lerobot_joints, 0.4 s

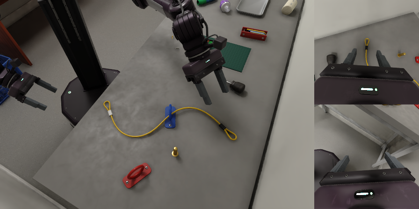R joints -17 10 8 104 -69 -28 159, 398 -104 771, 37 68 -64, 93 -21 32, 110. L joints 26 26 4 77 -27 -60 -139, 689 445 916, 64 23 -73, 34 -94 0, 61. Torso joints 735. Camera 1005 190 1419, -55 13 -82, 29 95 -5
{"right_j1.pos": -16.9, "right_j2.pos": 10.2, "right_j3.pos": 8.1, "right_j4.pos": 103.9, "right_j5.pos": -68.6, "right_j6.pos": -27.6, "right_j7.pos": 159.3, "right_grip.pos": 100, "left_j1.pos": 26.5, "left_j2.pos": 26.2, "left_j3.pos": 4.3, "left_j4.pos": 76.7, "left_j5.pos": -26.8, "left_j6.pos": -60.4, "left_j7.pos": -139.1, "left_grip.pos": 55, "t1.pos": 735.2}

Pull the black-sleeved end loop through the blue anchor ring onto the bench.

{"right_j1.pos": -16.8, "right_j2.pos": 10.2, "right_j3.pos": 8.0, "right_j4.pos": 103.7, "right_j5.pos": -68.5, "right_j6.pos": -27.6, "right_j7.pos": 159.2, "right_grip.pos": 100, "left_j1.pos": 17.7, "left_j2.pos": 28.2, "left_j3.pos": 5.0, "left_j4.pos": 90.2, "left_j5.pos": -23.0, "left_j6.pos": -59.1, "left_j7.pos": -137.1, "left_grip.pos": 60, "t1.pos": 735.6}
